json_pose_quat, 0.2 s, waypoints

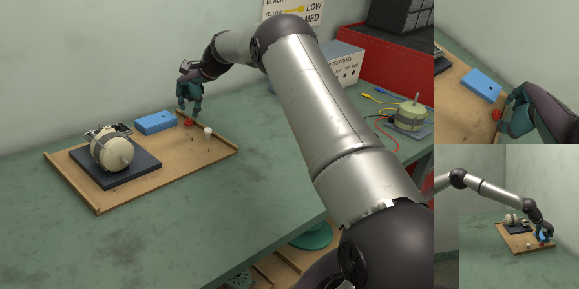R 659 -470 59, 0 0 -100, 96 -26 0, 22, tips 15 21 124, 15 73 125, 7 43 74, -10 41 66, -21 39 59. Camera 72 363 585, 43 -73 -53, -84 -54 6
{"arm": {"position": [0.659, -0.470, 0.059], "rotation": [0.001, -0.795, -0.606, -0.001], "gripper": 0.022, "thumb": [0.015, 0.021, 0.124], "index": [0.015, 0.073, 0.125], "middle": [0.007, 0.043, 0.074], "ring": [-0.010, 0.041, 0.066], "little": [-0.021, 0.039, 0.059]}}

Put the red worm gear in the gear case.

{"arm": {"position": [0.659, -0.470, 0.049], "index": [0.015, 0.072, 0.125], "little": [-0.021, 0.040, 0.059]}}
